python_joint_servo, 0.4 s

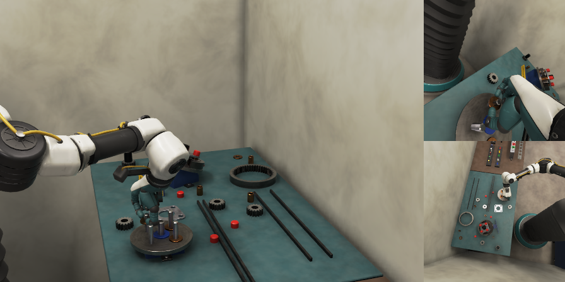R joints -5 58 93 91 -77 -77, 339 -430 903, -1 -3 -100, 26 96 -3, 16, tips 17 25 107, 17 67 108, 6 44 64, -10 42 57, -22 42 52. Torso joints 459. Base. Camera -375 -1302 1491, 69 64 -33, 68 -74 -1
arm.servo_j([-0.084, 1.006, 1.623, 1.597, -1.346, -1.347])
arm.gripper.move(0.016)
arm.move_thumb(0.017, 0.025, 0.107)
arm.move_index(0.017, 0.067, 0.108)
arm.move_middle(0.006, 0.044, 0.064)
arm.move_ring(-0.010, 0.042, 0.057)
arm.move_little(-0.022, 0.042, 0.052)
torso.move(0.459)
base.move(0.000, 0.000, 0.000)

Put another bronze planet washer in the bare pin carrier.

arm.servo_j([-0.079, 0.986, 1.610, 1.579, -1.351, -1.358])
arm.gripper.move(0.000)
arm.move_thumb(0.017, 0.027, 0.105)
arm.move_index(0.018, 0.063, 0.106)
arm.move_middle(0.006, 0.045, 0.064)
arm.move_ring(-0.010, 0.042, 0.058)
arm.move_little(-0.021, 0.041, 0.052)
